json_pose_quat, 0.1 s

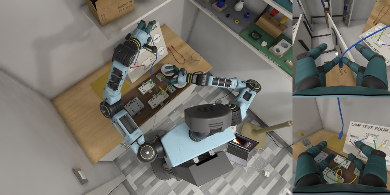R 456 -60 315, 63 72 -29, 75 -66 0, 66, tips 19 -41 131, 19 41 131, -19 25 131, -19 -25 131. L 541 33 659, 64 -69 -34, -16 31 -94, 66, tips 19 41 131, 19 -41 131, -19 -9 126, -19 9 126. Base. Camera 35 256 1260, 33 -14 -94, -39 -92 0
{"right": {"position": [0.456, -0.060, 0.315], "rotation": [0.247, -0.730, -0.331, -0.544], "gripper": 0.066, "thumb": [0.019, -0.041, 0.131], "index": [0.019, 0.041, 0.131], "middle": [-0.019, 0.025, 0.131], "ring": [-0.019, -0.025, 0.131]}, "left": {"position": [0.541, 0.033, 0.659], "rotation": [0.233, -0.263, 0.775, -0.525], "gripper": 0.066, "thumb": [0.019, 0.041, 0.131], "index": [0.019, -0.041, 0.131], "middle": [-0.019, -0.009, 0.126], "ring": [-0.019, 0.009, 0.126]}, "base": [0.000, 0.000, 0.000]}

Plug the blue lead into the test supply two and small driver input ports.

{"right": {"position": [0.457, -0.059, 0.316], "rotation": [0.250, -0.731, -0.330, -0.542], "thumb": [0.019, -0.041, 0.130], "middle": [-0.019, 0.026, 0.131], "ring": [-0.019, -0.026, 0.131]}, "left": {"position": [0.541, 0.034, 0.659], "middle": [-0.019, 0.005, 0.119], "ring": [-0.019, -0.004, 0.119]}}
